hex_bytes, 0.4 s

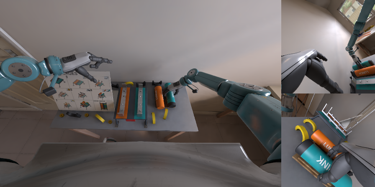R 231 624 393, 0 100 1, -100 0 -1, 64, tips 15 7 124, 24 86 125, 7 86 125. L -170 294 307, 47 82 31, -69 57 -45, 70, tips 16 12 123, 15 -104 124, 6 -44 74. Base. Head 0 57. Camera 1447, 0 84 54, 100 0 0

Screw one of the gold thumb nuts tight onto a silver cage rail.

7E681E4268008008005728008008008008008008008008008838657006DC99CA948838017797F48018BC800800800800800800800800800
